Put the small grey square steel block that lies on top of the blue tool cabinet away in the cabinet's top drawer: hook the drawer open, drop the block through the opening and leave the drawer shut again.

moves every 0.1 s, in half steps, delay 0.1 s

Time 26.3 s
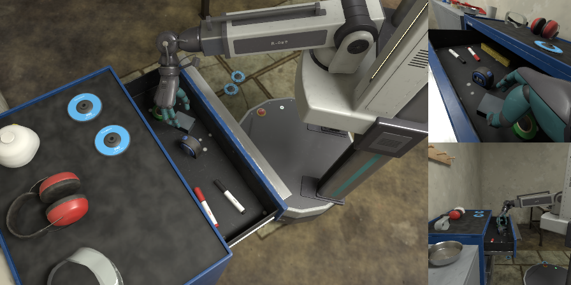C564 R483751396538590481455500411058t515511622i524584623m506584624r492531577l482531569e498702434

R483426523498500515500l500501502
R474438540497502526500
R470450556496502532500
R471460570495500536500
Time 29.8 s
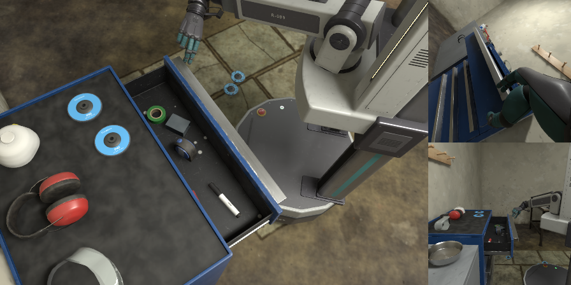C564 R486746450469581451506450414057t515511622i524584623m508582623r491532578l482532570e518711487

R428500455
R428500455m497505501
R430500457
R430500457m497505501
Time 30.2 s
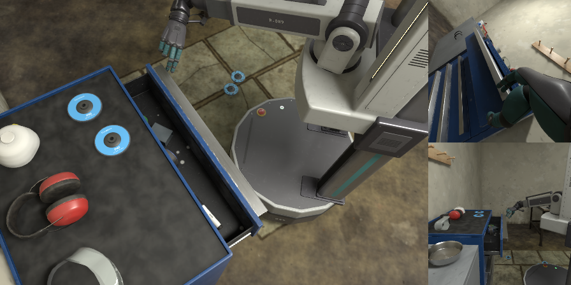C564 R471746441469582451506450413057t515511622i524584623m507582622r491532578l482532570e505711481

R430500457m497506501
R431500459
R441500464m498506500
R455498473m498506500
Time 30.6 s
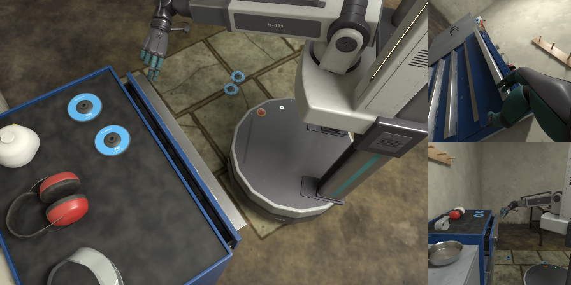C564 R457746431469582451506451413058t515511622i524584623m506583623r491532578l482532570e492711474

R468498480m499505500
R472500483
R478500487
R483500492
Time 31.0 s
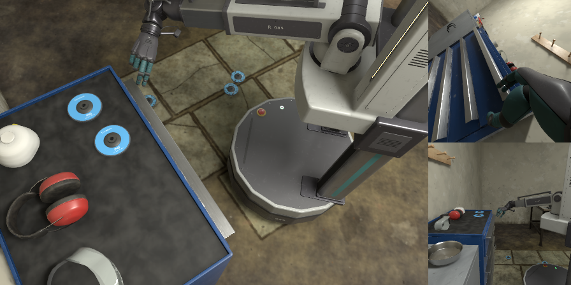C564 R450746427469582451506450413059t515511622i524584623m505585623r491532578l482532570e485712470

R488500495m501500500
R493500496m501497500
R493502498
hold
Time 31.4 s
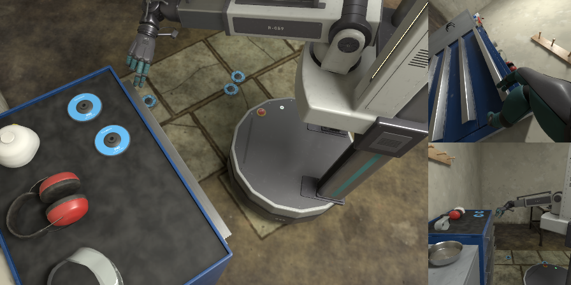C564 R449746426469581451506450413059t515511622i524584623m507585623r491532578l482532570e483711469

hold
hold
R506498507t500496500i500504500m499505501
R518494514t500492499i500508499m498510500
R533488522t500490500i500510499m499512500
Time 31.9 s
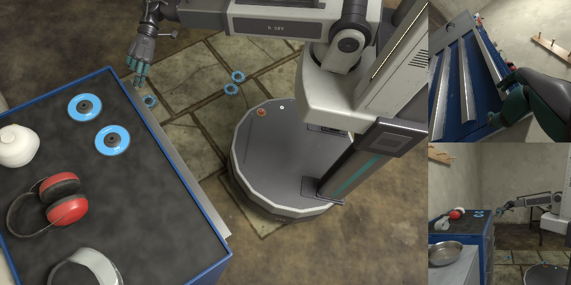C564 R449745426468581451506450413060t515510622i524585623m506585623r491532578l482532570e483711469

R543484530t500489500i500510498m500511500
R551480534t500489500i500510497m501510500
R551478536t500489500i500509497m501509500
R548480532
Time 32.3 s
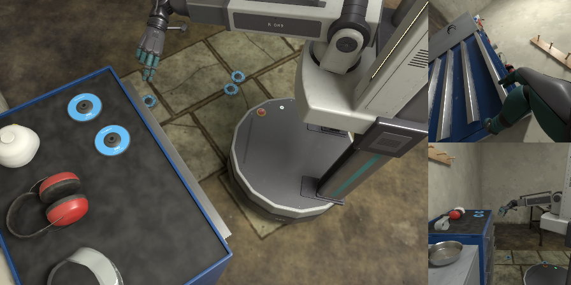C564 R457742432468581451505450413086t515497622i524597621m506599623r491532578l482532570e492708473

R541484528
R529488521
R519492516
R510496508
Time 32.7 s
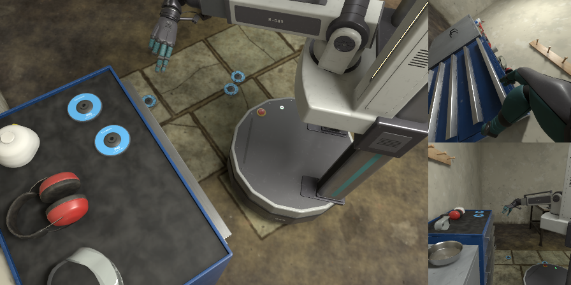C564 R466738438468581451505450413093t515490622i524603619m507605623r491532578l482532570e500705477

hold
hold
hold
hold
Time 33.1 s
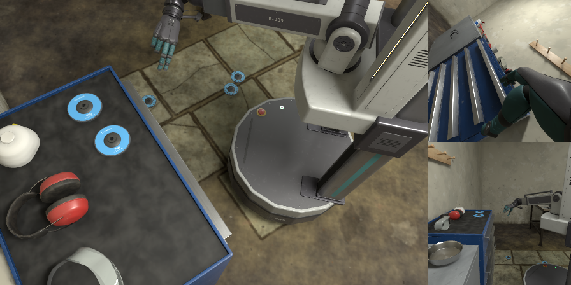C564 R468738438468581451505450413093t515490622i524603619m507605623r491532578l482532570e502704478

hold
hold
hold
hold
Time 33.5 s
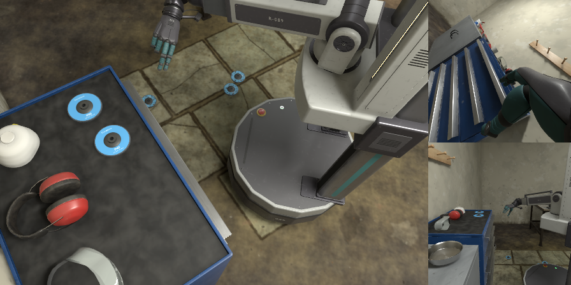C564 R468738438469581451505450413093t515490622i524603619m507605623r491532578l482532570e501704478

hold
hold
hold
hold
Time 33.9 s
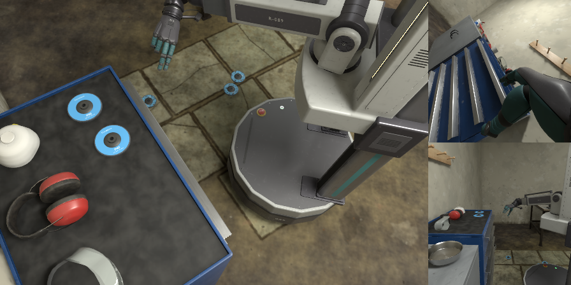C564 R468738438469581451505450413093t515490622i524603619m507605623r491532578l482532570e501704478

done
